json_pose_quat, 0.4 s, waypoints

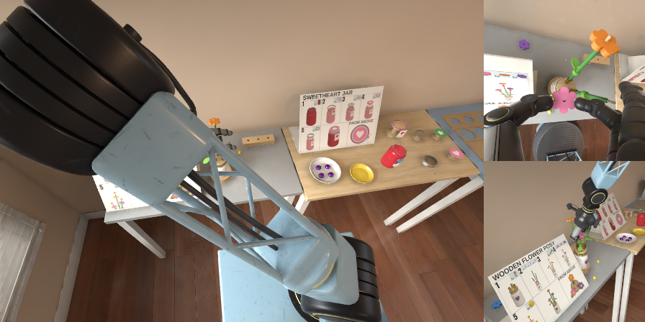R 602 256 253, 44 -24 -87, 1 -96 28, 34, tips 0 -31 158, 30 105 172, 0 27 160, -30 104 172. Base. Camera 12 194 981, 57 -8 -82, -13 -99 0
{"arm": {"position": [0.602, 0.256, 0.253], "rotation": [0.135, 0.965, 0.038, 0.221], "gripper": 0.034, "thumb": [0.000, -0.031, 0.158], "index": [0.030, 0.105, 0.172], "middle": [0.000, 0.027, 0.160], "ring": [-0.030, 0.104, 0.172]}, "base": [0.000, 0.000, 0.000]}

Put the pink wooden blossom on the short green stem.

{"arm": {"position": [0.603, 0.254, 0.246], "rotation": [0.138, 0.964, 0.029, 0.224], "gripper": 0.020, "thumb": [0.000, -0.029, 0.157], "index": [0.030, 0.104, 0.172], "middle": [0.000, 0.023, 0.158]}}
